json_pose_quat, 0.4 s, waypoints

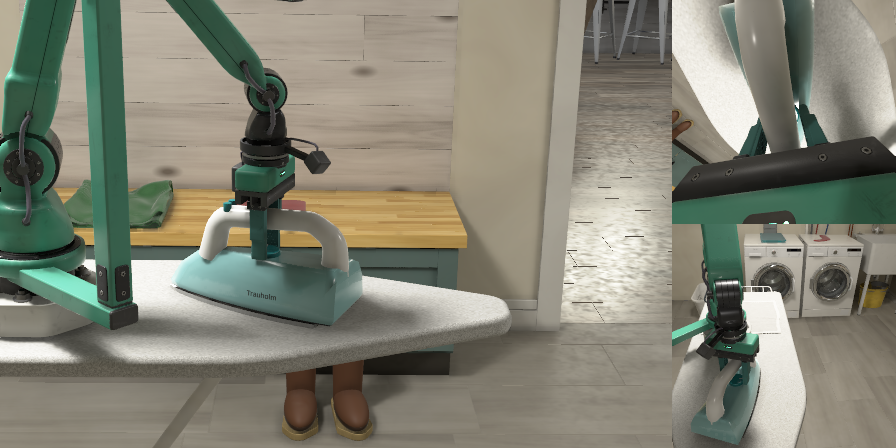R 254 -187 968, 0 0 -100, -90 -44 0, 41. Camera -750 -1281 1475, 69 66 -30, 69 -72 2
{"arm": {"position": [0.254, -0.187, 0.968], "rotation": [0.000, -0.849, 0.528, 0.000], "gripper": 0.041}}

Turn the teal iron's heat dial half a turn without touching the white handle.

{"arm": {"rotation": [0.000, -0.753, 0.658, 0.000], "gripper": 0.056}}
